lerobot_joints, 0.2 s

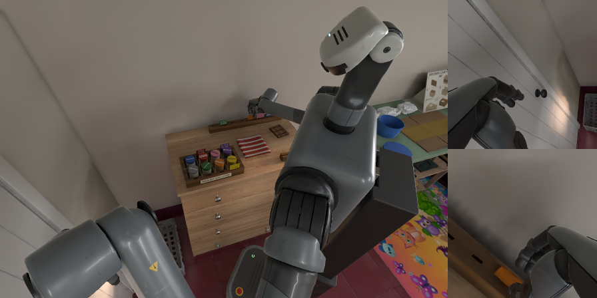R joints -15 40 10 91 18 -49 40, 441 -620 82, 5 -4 -100, 75 -65 6, 24, tips 17 27 124, 25 67 125, 6 67 124, -13 40 67. L joints -11 60 49 133 76 -101 17, 399 457 456, 0 0 -100, -100 0 0, 96, tips 17 13 122, 29 -106 123, 6 -107 125, -18 -107 121. Torso joints 927. Base. Camera 116 473 920, 30 -63 -72, -89 -45 2
{"right_j1.pos": -15.1, "right_j2.pos": 40.4, "right_j3.pos": 10.4, "right_j4.pos": 91.0, "right_j5.pos": 17.9, "right_j6.pos": -49.1, "right_j7.pos": 39.8, "right_grip.pos": 25, "right_thumb_x.pos": 17.0, "right_thumb_y.pos": 26.6, "right_thumb_z.pos": 123.5, "right_index_x.pos": 25.4, "right_index_y.pos": 67.2, "right_index_z.pos": 124.6, "right_middle_x.pos": 5.6, "right_middle_y.pos": 67.3, "right_middle_z.pos": 124.2, "right_ring_x.pos": -13.1, "right_ring_y.pos": 40.4, "right_ring_z.pos": 66.7, "left_j1.pos": -10.8, "left_j2.pos": 60.3, "left_j3.pos": 48.7, "left_j4.pos": 132.8, "left_j5.pos": 75.8, "left_j6.pos": -100.7, "left_j7.pos": 16.9, "left_grip.pos": 100, "left_thumb_x.pos": 16.8, "left_thumb_y.pos": 12.6, "left_thumb_z.pos": 122.0, "left_index_x.pos": 29.1, "left_index_y.pos": -106.0, "left_index_z.pos": 123.5, "left_middle_x.pos": 5.6, "left_middle_y.pos": -106.9, "left_middle_z.pos": 124.6, "left_ring_x.pos": -18.0, "left_ring_y.pos": -107.0, "left_ring_z.pos": 121.0, "t1.pos": 927.3, "forward.pos": 0.0, "left.pos": 0.0, "turn_left.pos": 0.0}

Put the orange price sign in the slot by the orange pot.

{"right_j1.pos": -14.8, "right_j2.pos": 39.9, "right_j3.pos": 9.9, "right_j4.pos": 89.9, "right_j5.pos": 17.3, "right_j6.pos": -48.1, "right_j7.pos": 39.9, "right_grip.pos": 26, "right_thumb_x.pos": 17.0, "right_thumb_y.pos": 26.0, "right_thumb_z.pos": 123.5, "right_index_x.pos": 25.8, "right_index_y.pos": 67.5, "right_index_z.pos": 124.7, "right_middle_x.pos": 5.6, "right_middle_y.pos": 67.6, "right_middle_z.pos": 124.2, "right_ring_x.pos": -13.3, "right_ring_y.pos": 40.3, "right_ring_z.pos": 66.8, "left_j1.pos": -10.8, "left_j2.pos": 60.3, "left_j3.pos": 48.8, "left_j4.pos": 132.8, "left_j5.pos": 75.8, "left_j6.pos": -100.7, "left_j7.pos": 16.9, "left_grip.pos": 100, "left_thumb_x.pos": 16.8, "left_thumb_y.pos": 12.6, "left_thumb_z.pos": 122.0, "left_index_x.pos": 29.1, "left_index_y.pos": -106.0, "left_index_z.pos": 123.5, "left_middle_x.pos": 5.6, "left_middle_y.pos": -106.9, "left_middle_z.pos": 124.6, "left_ring_x.pos": -18.0, "left_ring_y.pos": -107.0, "left_ring_z.pos": 121.0, "t1.pos": 927.3, "forward.pos": 0.0, "left.pos": 0.0, "turn_left.pos": 0.0}
